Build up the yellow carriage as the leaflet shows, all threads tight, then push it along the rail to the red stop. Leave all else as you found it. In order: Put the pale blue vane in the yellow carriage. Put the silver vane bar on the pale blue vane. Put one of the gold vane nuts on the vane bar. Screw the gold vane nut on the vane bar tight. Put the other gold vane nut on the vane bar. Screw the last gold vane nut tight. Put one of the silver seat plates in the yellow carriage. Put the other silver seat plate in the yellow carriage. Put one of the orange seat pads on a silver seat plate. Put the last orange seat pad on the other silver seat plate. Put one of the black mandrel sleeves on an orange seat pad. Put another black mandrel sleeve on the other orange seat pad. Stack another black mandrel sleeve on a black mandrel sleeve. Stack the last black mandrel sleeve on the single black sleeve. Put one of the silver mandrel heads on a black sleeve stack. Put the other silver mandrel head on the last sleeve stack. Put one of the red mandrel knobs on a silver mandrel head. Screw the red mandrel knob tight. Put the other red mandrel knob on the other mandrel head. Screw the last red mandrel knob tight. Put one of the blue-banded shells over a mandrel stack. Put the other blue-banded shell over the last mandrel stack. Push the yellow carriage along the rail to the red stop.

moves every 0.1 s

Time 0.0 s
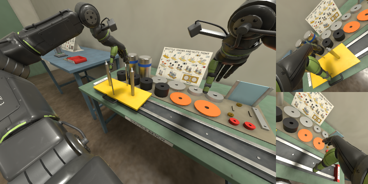C536 R571543324500600500562500578096t515488623i521606624m504606625r487607622l472604602e600518247 L480539369499600500438500422096t515512623i521394624m504394625r487393622l472396602e408522309 E538536

R500499499 L500499499
E490500
E465499
E432497
E404496
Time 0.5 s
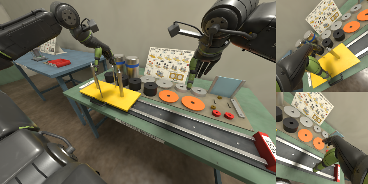C536 R552543334500600500548500588096t515488623i521606624m504606625r487607622l472604602e595518263 L455540362499600500453500412096t515512623i521394624m504394625r487393622l472396602e395522291 E528536

E389495
E392496
E414497
E448498
hold
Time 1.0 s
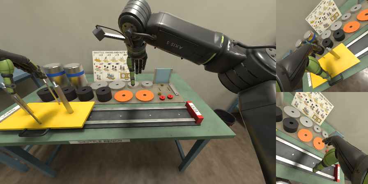C535 R498544345500600500502500600096t515488623i521606624m504606625r487607622l472604602e568519300 L398540325499600500498500400096t515512623i521394624m504394625r487393622l472396602e378522234 E501534

hold
hold
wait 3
L502498499
R502495499e500496500 L502495499e500497500
R502490499e500490500 L501489499e500491500
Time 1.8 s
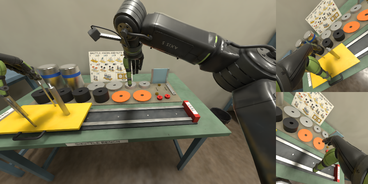C534 R496544344500600500501500600096t515488623i521606624m504606625r487607622l472604602e567519301 L397540323499600500500500400096t515512623i521394624m504394625r487393622l472396602e378522232 E500534

R501484499e499484500 L501483500e499485500
R501479499e498480500 L501479500e500481500
R501474499e498478499 L501474499e501478500
R501475499e498478499 L501474499e501478500
R501478499e498479500 L501477499e500480500
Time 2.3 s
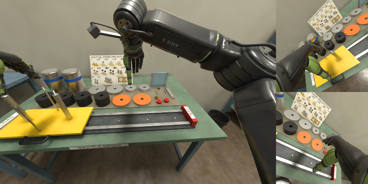C534 R496542344500600500501500600096t515488623i521606624m504606625r487607622l472604602e567518301 L397538323499600500500500400096t515512623i521394624m504394625r487393622l472396602e378521232 E500534

R501479499e499480500 L501479499e499481500
R501477499e499479500 L501478499e500480500
R501479499e499480500 L501479499e500481500
R501480499e499481500 L501479499e500481500
R501481499e499481500 L502480499e499482500
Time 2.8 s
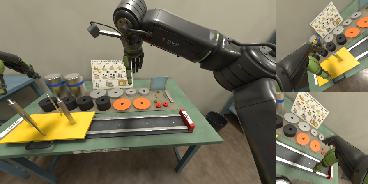C534 R496542344500600500501500600096t515488623i521606624m504606625r487607622l472604602e567518301 L397538323499600500500500400096t515512623i521394624m504394625r487393622l472396602e378521232 E500534

R501480499e499480500 L502480499e499482500
R501480499e499480500 L501480499e499482500
R502479499e499480500 L501479499e500481500
R502479499e499481500 L501479499e500481500
R501480499e499481500 L501479499e499482500
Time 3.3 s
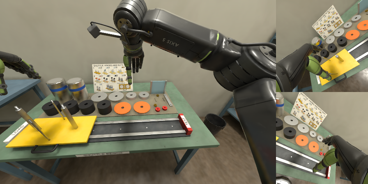C534 R496542344500600500501500600096t515488623i521606624m504606625r487607622l472604602e567518301 L397538323499600500500500400096t515512623i521394624m504394625r487393622l472396602e378521232 E500534

R501480499e499480500 L501479499e499481500
R501482498e500481501 L501481499e499482499
R501486498e501484502 L501486498e497486499
R501492499 L502492498
hold
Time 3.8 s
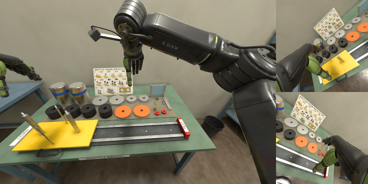C534 R496544344500600500501500600096t515488623i521606624m504606625r487607622l472604602e567519301 L397540323499600500500500400096t515512623i521394624m504394625r487393622l472396602e378523231 E500534

L501499499
hold
hold
hold
hold
L498499497
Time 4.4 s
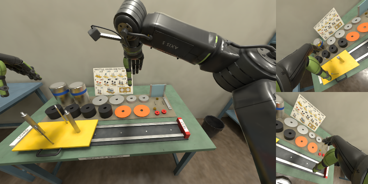C535 R496544344500600500501500600096t515488623i521606624m504606625r487607622l472604602e567519301 L397540323499600500500500400096t515512623i521394624m504394625r487393622l472396602e378522232 E500534

L494500496500499498500
L490502494500499497500
L486505493500500496500e494514494
L484507492500500495500e494516493
L483509491500500494500e493521495
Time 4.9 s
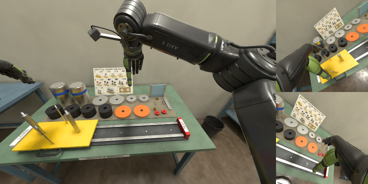C534 R496544344500600500501500600096t515488623i521606624m504606625r487607622l472604602e567519301 L389543319507600500501500400096t515512623i521394624m504394625r487393622l472396602e375529229 E500534

L483512492500501493500e492526497
L485515493499502492500e492529501
L489519496499504492500e493531505
L493521499499506492500e495530507
L499521503499508492500e496530512
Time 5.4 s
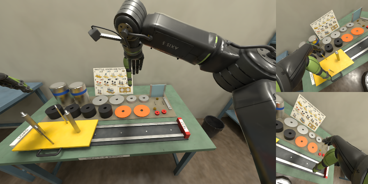C534 R496544344500600500501500600096t515488623i521606624m504606625r487607622l472604602e568519301 L383553318523597498494499400096t515512623i521394624m504394625r487393622l472396602e371545230 E500534

L506521506499511492500e498531518
Re498499500 L512520510500513493500e500529523
L517517514500514494500e502526528
L524512517500516495500e504520533
L528508518500517497500e507515534
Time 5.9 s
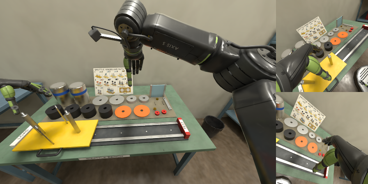C535 R496544344500600500501500600096t515488623i521606624m504606625r487607622l472604602e568519301 L391564325534594490467501406096t515512623i521394624m504394625r487393622l472396602e372559244 E500534

L531503518501517499500e509511536
L533499518502517500500e510504534
L533495516502517501500e511498533
L532492514502516502500e512495532
L530490512503515504500e513493531
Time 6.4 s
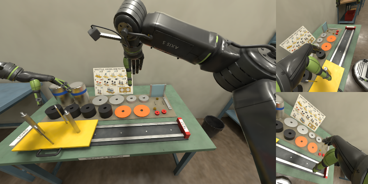C535 R496544344500600500501500600096t515488623i521606624m504606625r487607622l472604602e567519301 L408563334527595482439503421096t515512623i521394624m504394625r487393622l472396602e377561263 E500534

L527489510503513504500e512491526
L524489508502511504500e511490521
L520490505502510504500e510491518
L516490503502508504500e508492514
L512492502501505503500e506493511
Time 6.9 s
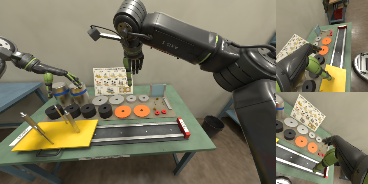C535 R496544344500600500501500600096t515488623i521606624m504606625r487607622l472604602e567519301 L418558338517597482425500434096t515512623i521394624m504394625r487393622l472396602e383556274 E500534

L507495501501503501500e504495506
hold
L501499499500500500500
hold
L502498498
hold
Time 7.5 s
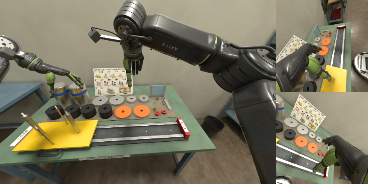C535 R496545344500600500501500600096t515488623i521606624m504606625r487607622l472604602e568519301 L419558339516597481424500435096t515512623i521394624m504394625r487393622l472396602e384555275 E500534

R501499498
R499501497499499502500
R497503496497498504500
R494504495496498506500e501505500
R491505492494497509500e503504500
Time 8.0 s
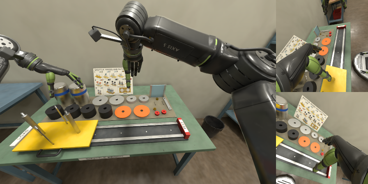C535 R494546343495600496498504600096t515488623i521606624m504606625r487607622l472604602e568520301 L419558339516597482424500435096t515512623i521394624m504394625r487393622l472396602e384555275 E500534

R488506489492497511500e505505501
R485506486490496514500e506507503
R483507484488496516500e507510504
R482504482486497519500e508511504
R480500478483497521500e510512503
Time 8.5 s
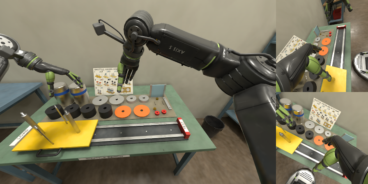C535 R484549334469592475488523597096t515488623i521606624m504606625r487607622l472604602e572524303 L419558339516597482424500435096t515512623i521394624m504394625r487393622l472396602e384555275 E500534

R479496476481497523500e510513503
R480489475479499526500e512514503
R481483476476500528500e513516503
R484476478473502529500e514516502
R488469482471504529500e514517502
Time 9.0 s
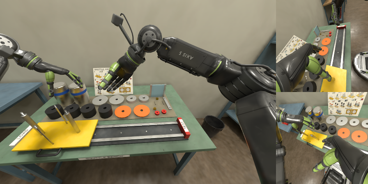C535 R471541321433549443469551580096t515488623i521606624m504606625r487607622l472604602e579531304 L419557339516597481424500435096t515512623i521394624m504394625r487393622l472396602e384555275 E500534

R493462487468505530500e515519501
R500456495465507531500e516520500 L501499499
R507454506462509531500e517521499
R514454517460510531500e518522498
R522459528458512530500e518523497
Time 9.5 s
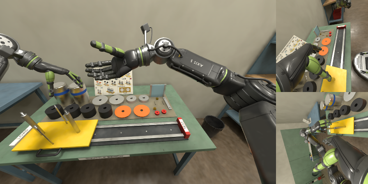C535 R470515321420465451443568545096t515488623i521606624m504606625r487607622l472604602e588541304 L419557339516597482424500435096t515512623i521394624m504394625r487393622l472396602e384555276 E500534

R530466540455513529500e517521496
R537477549453514528500e517523495
R543490556451515526500e518521493
R548506560450515524500
R551523561449515523500
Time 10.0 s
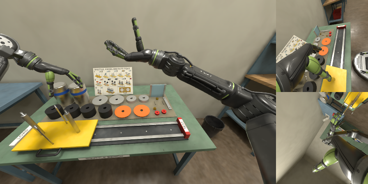C535 R492504353449419530417555507096t515488623i521606624m504606625r487607622l472604602e599552300 L419557339516597481424500435096t515512623i521394624m504394625r487393622l472396602e384555275 E500534

R554536558449516522500
R558546554449518520500e515515490
R565550549450520520500e515513489
R572551542451522521500e514508489
R579547534452524522500e514502489
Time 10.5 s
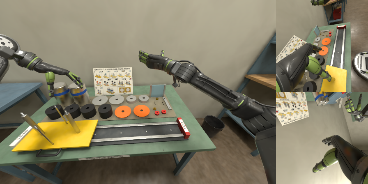C535 R527532385499475597402519504096t515488623i521606624m504606625r487607622l472604602e608560294 L419558339516597481424500435096t515512623i521394624m504394625r487393622l472396602e384555275 E500534

R580543522455524522500e514498489
R576539507457523523500e513497489 Le500498500
R568534494459521524500e512497489
R558531483461519523500e511497489
R547528474463516521500e510497490
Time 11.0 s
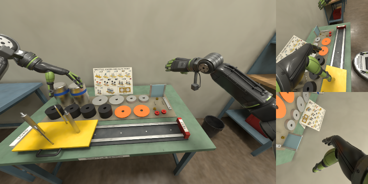C535 R567557386530559575409494541096t515488623i521606624m504606625r487607622l472604602e615559287 L419558339516597481424500435096t515512623i521394624m504394625r487393622l472396602e383555275 E500534

R538520468466513520500e509496491
R530515463468511519500e508499491
R523507461471508518500
R519503461474506517500
R516499463476504515500
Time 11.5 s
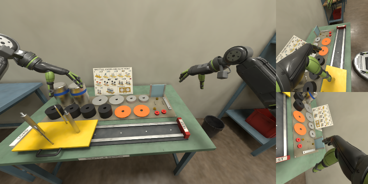C535 R582566365511597524421494561096t515488623i521606624m504606625r487607622l472604602e621558281 L419557339516597482424500435096t515512623i521394624m504394625r487393622l472396602e383555275 E500534

R513496465479503513500
R510493468482501512500
R509492471485500510500
R508492475487500508500
R506492479489500507500
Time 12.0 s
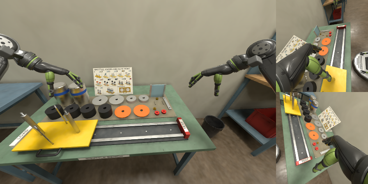C535 R587563347490599491424498565096t515488623i521606624m504606625r487607622l472604602e624556277 L419557339516597481424500435096t515512623i521394624m504394625r487393622l472396602e383555275 E500534

R504493483492499505500
R503495487495499503500
R502497492497499502500
R501498496498500501500
hold
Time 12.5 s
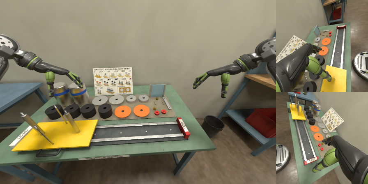C535 R589561341484597481423500564096t515488623i521606624m504606625r487607622l472604602e624556276 L419557339516597481424500435096t515512623i521394624m504394625r487393622l472396602e383555275 E500534

R500499499
hold
hold
hold
hold
R500498498
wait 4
Rr500497501
Ri501500500m501500500r500476499l501488505
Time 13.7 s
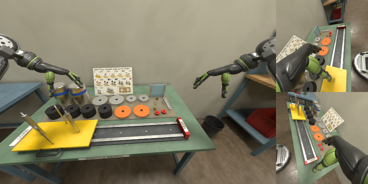C535 R589560341484597481423500564096t515488623i521606624m504606625r487606622l472604602e624556276 L419557339516597481424500435096t515512623i521394624m504394625r487393622l472396602e383555275 E500534

Ri502500500m502500500r501442481l505457504
Rr502439455l507437481
Ri502500500r503460449l506449455
Rl502476457
Rr501499487l500498476
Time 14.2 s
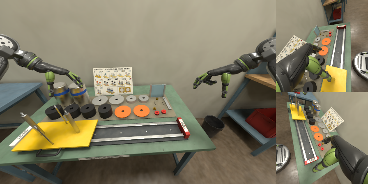C535 R589560341484597481423500564096t515488623i524605624m506606625r490540572l479538568e624556276 L419557339516597481424500435096t515512623i521394624m504394625r487393622l472396602e383555275 E500534

Rl501500494
R502500499t500508501i500489501m500492500r500500496l501500496
R509503500500504499500t500512501i500485501m500488500
R517508500501508498500t500513501i500486500m500488500
R525512500501510498500t500512500i500489500m500488500
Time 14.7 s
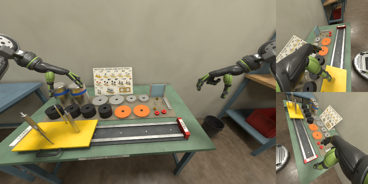C535 R593563341485597482427501569080t515499624i524591625m506596625r490540566l479539560e626557273 L419557339516597481424500435096t515512623i521394624m504394625r487393622l472396602e383555275 E500534

R531514501501513498500t500513500i500488500m500488500
R535516502501515497500t500513500i500487500m500488500
R538518503501516497500t500513500i500488500m500488500
R538518503501516497500t500511500i500490500m500488500
R538518503501516497500t500510500i500495500m500489500
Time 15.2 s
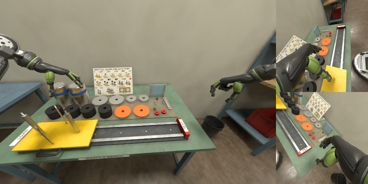C535 R612572343485598488449503586044t515517624i524574625m506578625r490540566l479539560e631559264 L419557339516597482424500435096t515512623i521394624m504394625r487393622l472396602e383555275 E500534

R538518502501516496500t500502500i500496500m500495500
R538519502501517496500t500502500m500496500
R538518503501517497500t500503499i500497499m500498499
R538518503501516497500t500501500i500499500m500499500
R538518502501516496500t500505499i500497499m500497499l500500499
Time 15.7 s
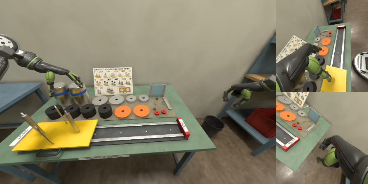C535 R634583345488599494478504598032t515523624i524569625m506570625r490540566l479539560e634560257 L419557339516597482424500435096t515512623i521394624m504394625r487393622l472396602e383555275 E500534

R537518502501516496500t500500501i500501500m501500500
R537518503501517496500i500501500
R538518503500517496500
R538518502501516497500l500500501
R536519503501516497500
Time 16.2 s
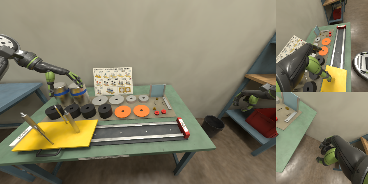C535 R655594347493600497510503599032t515523625i524570625m507570625r490540566l479539559e634562256 L419557339516597482424500435096t515512623i521394624m504394625r487393622l472396602e383555275 E500534

R536518503501516496500e498502506
R535517503501516496500e497502508
R531514502501514497500e496503509
R525512502501511497500e497501511
R519509502500508498500e495501510
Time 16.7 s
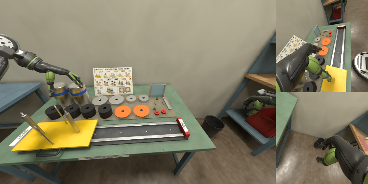C535 R673603349498600500536501593032t515523625i524570625m507570625r490540566l479539560e632563260 L419557339516597482424500435096t515512623i521394624m504394625r487393622l472396602e383555275 E500534

R513505501500506498500e496501508
R505501500e498501504
R500499499e499501500
hold
hold
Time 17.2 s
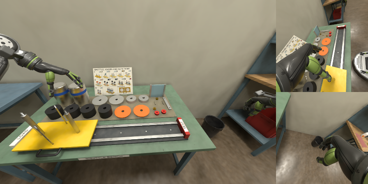C535 R677605350500600500541500591032t515523625i524570625m507570625r490540566l479539560e631563262 L419557339516597482424500435096t515512623i521394624m504394625r487393622l472396602e383555275 E500534

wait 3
R498498500
hold
R499498499
hold
hold
B503502505
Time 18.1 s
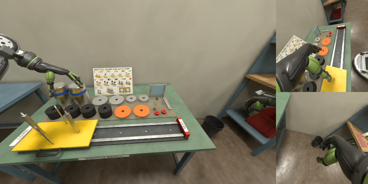C535 R677605350500600500541500591032t515523625i524570625m507570625r490540566l479539560e631563262 L419557339516597481424500435096t515512623i521394624m504394625r487393622l472396602e383555275 E500534

B510508517
B519515532
B527521545
B533527557
B537532565
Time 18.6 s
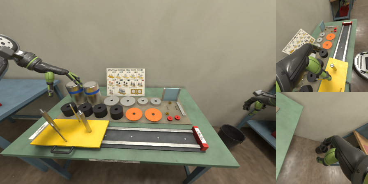C534 R676605350500600500541500591032t515523625i524570625m507570625r490540566l479539560e630563262 L418557339516597482424500435096t515512623i521394624m504394625r487393622l472396602e382555276 E500534

B540534570
B540534571
B538533568
B536530563
B531526555
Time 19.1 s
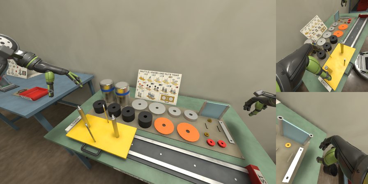C535 R677605349500600499541500591032t515523625i524570625m507570625r490540566l479539560e632563261 L419557338516597481424500435096t515512623i521394624m504394625r487393622l472396602e383555274 E500534

B525520543
B517513529
B508506514
hold
hold
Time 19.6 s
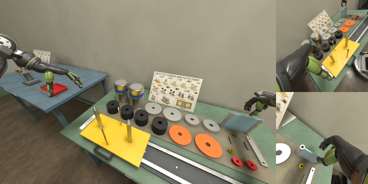C535 R677604349501600499541500591032t515523625i524570625m507570625r490540566l479539560e632563260 L419557338516597481424500435096t515512623i521394624m504394625r487393622l472396602e384555274 E500534

hold
hold
hold
hold
hold
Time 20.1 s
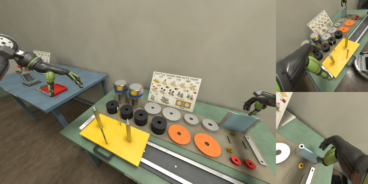C535 R677605350500600500541500591032t515523625i524570625m507570625r490540566l479539560e631563262 L419558339516597481424500435096t515512623i521394624m504394625r487393622l472396602e383555275 E500534

hold
hold
R498507497
R497516495500501500500
R497521496
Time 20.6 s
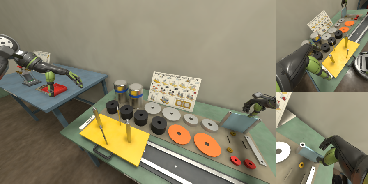C535 R677609349500600500542500591032t515523625i524570625m507570625r490540566l479539560e632565260 L419557339516597482424500435096t515512623i521394624m504394625r487393622l472396602e383555275 E500534

R498523498
R500522499
R500518499
R499510499
hold
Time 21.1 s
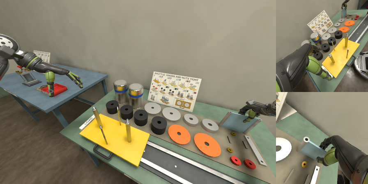C535 R676620348500600500542500591032t515523625i524570625m507570625r490540566l479539560e631568260 L419557339516597481424500435096t515512623i521394624m504394625r487393622l472396602e383555275 E500534

hold
R499498499
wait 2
R498498501
R497497502
hold
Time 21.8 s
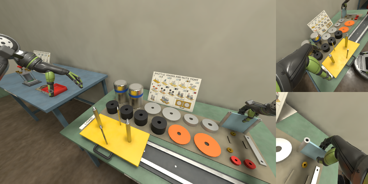C535 R676619349500600500542500591032t515523625i524570625m507570625r490540566l479539560e631568260 L419557339516597481424500435096t515512623i521394624m504394625r487393622l472396602e383555275 E500534

hold
hold
Rt500507499i500496500m500496500
hold
Rm500496500
Rt500504500i500496500m500496500
